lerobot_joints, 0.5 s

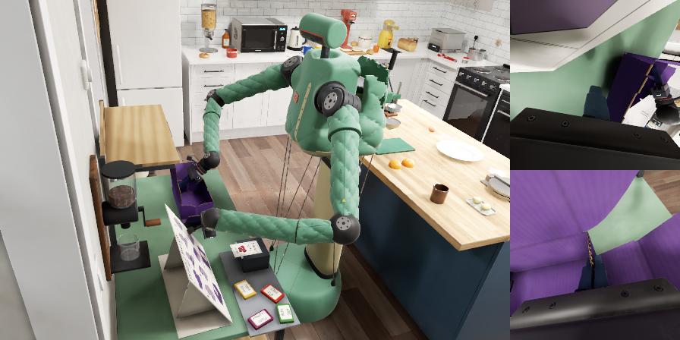R joints 54 42 -95 113 -2 -70 93, 717 -112 54, 78 2 -62, 3 -100 0, 2. L joints 26 55 -46 102 93 -61 25, 673 271 64, 2 -67 -75, 2 -75 67, 0. Torso joints 839. Base. Camera 969 1633 1194, -30 -81 -51, -95 31 6
{"right_j1.pos": 53.6, "right_j2.pos": 42.0, "right_j3.pos": -94.7, "right_j4.pos": 113.1, "right_j5.pos": -1.7, "right_j6.pos": -69.8, "right_j7.pos": 93.2, "right_grip.pos": 2, "left_j1.pos": 26.2, "left_j2.pos": 54.6, "left_j3.pos": -46.0, "left_j4.pos": 101.8, "left_j5.pos": 93.3, "left_j6.pos": -61.2, "left_j7.pos": 24.7, "left_grip.pos": 0, "t1.pos": 839.2, "forward.pos": 0.0, "left.pos": 0.0, "turn_left.pos": 0.0}

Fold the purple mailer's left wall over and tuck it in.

{"right_j1.pos": 52.6, "right_j2.pos": 41.6, "right_j3.pos": -95.0, "right_j4.pos": 112.5, "right_j5.pos": -5.3, "right_j6.pos": -70.4, "right_j7.pos": 94.8, "right_grip.pos": 0, "left_j1.pos": 25.4, "left_j2.pos": 50.9, "left_j3.pos": -47.4, "left_j4.pos": 99.5, "left_j5.pos": 93.3, "left_j6.pos": -58.3, "left_j7.pos": 23.0, "left_grip.pos": 0, "t1.pos": 839.6, "forward.pos": 0.0, "left.pos": 0.2, "turn_left.pos": 0.1}
